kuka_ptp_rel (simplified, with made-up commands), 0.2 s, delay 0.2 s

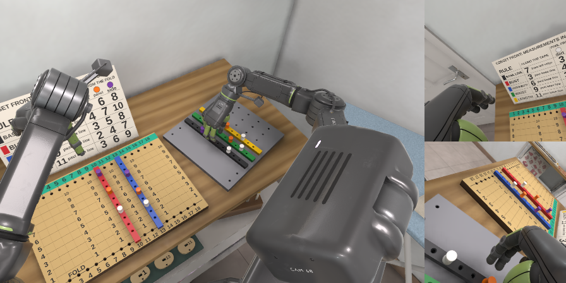R joints 25 65 -30 73 106 -78 -90, 410 -439 73, 0 0 -100, 19 98 0, 25, tips 15 27 124, 24 67 125, 6 67 125, -10 40 66, -21 39 59. L joints 106 14 -79 82 -111 93 -115, 556 3 429, 0 0 -100, -100 0 0, 96, tips 15 12 123, 21 -106 124, 4 -106 125, -13 -107 122, -28 -104 102. Torso joints 468. Base. Camera 107 201 988, 26 -53 -81, -85 -52 7

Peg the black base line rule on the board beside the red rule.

R: PTP_REL {A1 -0.28, A2 -1.62, A3 -0.40, A4 -1.99, A5 -0.85, A6 0.67, A7 -1.55}
R: GRIP(25.5)
L: PTP_REL {A1 -0.01, A2 -0.02, A3 -0.01, A4 -0.06, A5 0.00, A6 -0.02, A7 -0.03}
